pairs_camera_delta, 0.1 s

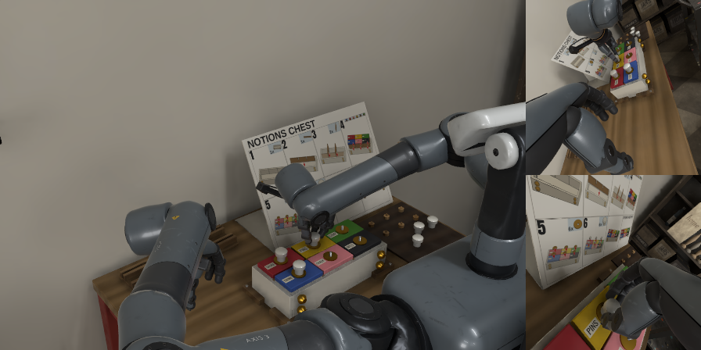R 116 139 1395, 0 86 51, 60 -41 69, 20, tips 17 29 124, 25 65 124, 6 67 124, -14 43 57. L -110 207 1096, 0 86 50, -43 45 -78, 66, tips 17 -6 124, 27 -88 125, 6 -88 125, -13 -40 67. Base. Camera 936, 0 -87 -50

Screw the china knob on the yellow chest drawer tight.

R: position x=+0 y=+0 z=+0 rotation rx=-0.1 ry=-0.4 rz=-0.3 grip=-15 thumb thumb_x=+1 thumb_y=+5 thumb_z=-1 index index_x=+0 index_y=-2 index_z=+0 middle middle_x=+0 middle_y=-3 middle_z=-1 ring ring_x=+0 ring_y=+0 ring_z=+0 | L: position x=+0 y=+0 z=+0 grip=+1 thumb thumb_x=+0 thumb_y=+0 thumb_z=+0 index index_x=+1 index_y=-1 index_z=+0 ring ring_x=+0 ring_y=+0 ring_z=+0 | base forward=+0 left=+0 turn_left=+0.0
